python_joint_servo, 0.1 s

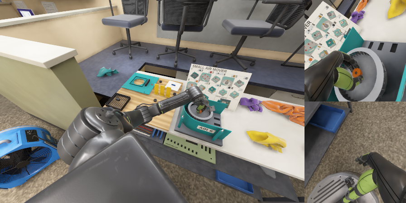R joints -31 14 0 63 85 -17 1, 141 -260 500, 16 70 -69, 54 -65 -53, 96, tips 15 -12 123, 21 106 124, 4 106 125, -13 107 122, -28 104 102. L joints 37 23 -29 85 26 -72 17, 596 195 868, 1 0 -100, -99 15 -1, 18, tips 22 -33 123, 23 -67 125, 5 -65 124, -10 -41 57, -21 -40 52. Torso joints 455. Base. Head 50 47. Camera 72 62 1424, 44 53 -73, 77 -64 0
right.servo_j([-0.541, 0.241, 0.008, 1.101, 1.476, -0.300, 0.009])
right.gripper.move(0.096)
right.move_thumb(0.015, -0.012, 0.123)
right.move_index(0.021, 0.106, 0.124)
right.move_middle(0.004, 0.106, 0.125)
right.move_ring(-0.013, 0.107, 0.122)
right.move_little(-0.028, 0.104, 0.102)
left.servo_j([0.648, 0.409, -0.510, 1.482, 0.454, -1.255, 0.295])
left.gripper.move(0.018)
left.move_thumb(0.022, -0.033, 0.123)
left.move_index(0.023, -0.067, 0.125)
left.move_middle(0.005, -0.065, 0.124)
left.move_ring(-0.010, -0.041, 0.057)
left.move_little(-0.021, -0.040, 0.052)
torso.move(0.455)
base.move(0.000, 0.000, 0.000)
head.move(0.877, 0.813)

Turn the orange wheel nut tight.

left.servo_j([0.661, 0.438, -0.515, 1.458, 0.579, -1.210, 0.138])
left.gripper.move(0.003)
left.move_thumb(0.016, -0.062, 0.110)
left.move_index(0.022, -0.054, 0.121)
left.move_middle(0.005, -0.050, 0.118)
left.move_little(-0.021, -0.041, 0.051)
